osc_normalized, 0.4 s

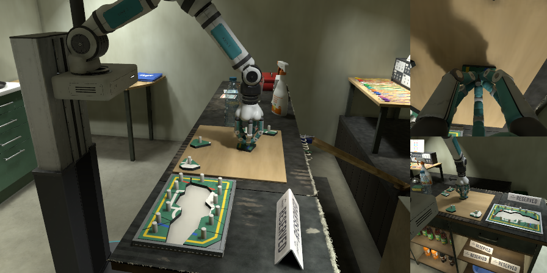R 649 16 43, 0 0 -100, 67 -74 0, 16, tips 0 -16 146, 15 -5 147, 10 13 147, -9 12 147, -15 -5 147. Base. Camera 614 -1094 505, -11 92 -38, 99 12 0

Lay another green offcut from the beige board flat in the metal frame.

[-0.007, -0.001, -0.025, 0.000, 0.000, 0.000, 1.00, 0.000, 0.063, -0.030, -0.093, 0.028, -0.052, -0.053, -0.075, -0.047, 0.049, -0.069, -0.046, 0.078, 0.026, -0.047, 0.000, 0.000, 0.000]
